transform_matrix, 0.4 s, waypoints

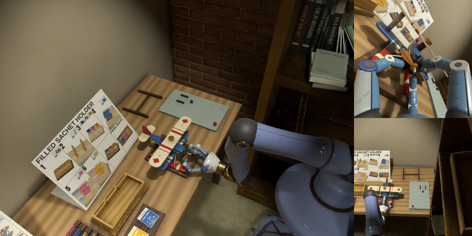R 599 158 67, 98 22 1, 20 -90 38, 41, tips 0 -28 133, 25 15 132, -25 14 133. Base. Camera 121 685 1075, 48 -48 -74, -74 -67 -5
matrix: -0.090 0.201 0.975 0.599 0.367 -0.904 0.220 0.158 0.926 0.378 0.008 0.067; gripper: 0.041; thumb: 0.000 -0.028 0.133; index: 0.025 0.015 0.132; middle: -0.025 0.014 0.133
base: 0.000 0.000 0.000

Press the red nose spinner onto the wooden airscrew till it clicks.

matrix: -0.090 0.201 0.975 0.565 0.367 -0.904 0.220 0.149 0.926 0.378 0.008 0.071; thumb: 0.000 -0.029 0.133; index: 0.024 0.014 0.132
